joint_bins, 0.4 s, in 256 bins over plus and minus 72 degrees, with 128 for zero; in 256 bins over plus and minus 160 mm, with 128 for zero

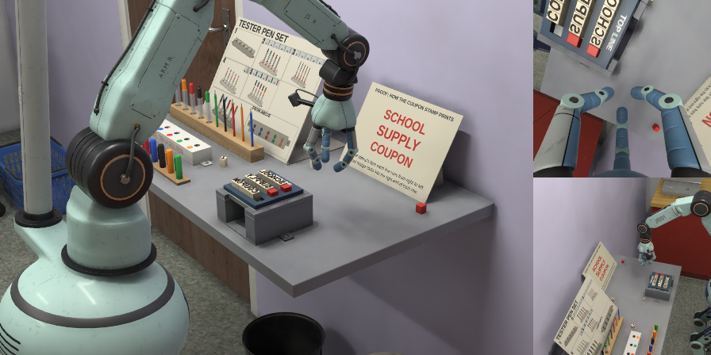R joints 2 22 101 9 55 -6, 463 17 142, -8 13 -99, 100 -2 -8, 30, tips 0 -22 147, 20 12 147, -21 12 148. Torso joints 291. Base. Camera -531 -1244 868, 50 75 -43, 82 -57 -4

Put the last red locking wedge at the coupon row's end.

132 153 83 117 146 76 53 128 128 128 128 128 128 128 128 128 128 128 128 128
